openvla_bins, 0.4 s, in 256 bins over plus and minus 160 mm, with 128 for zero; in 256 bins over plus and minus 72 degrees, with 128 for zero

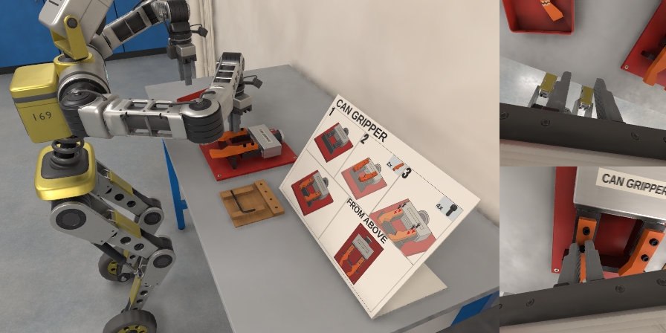R -48 -122 1128, 1 80 60, 70 43 -57, 9. L -209 -285 1164, 1 80 60, 51 52 -69, 34. Base. Camera 657, 0 -80 -60

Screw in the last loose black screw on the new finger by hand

128 128 128 128 200 182 16 128 128 128 128 128 128 78 128 128 128
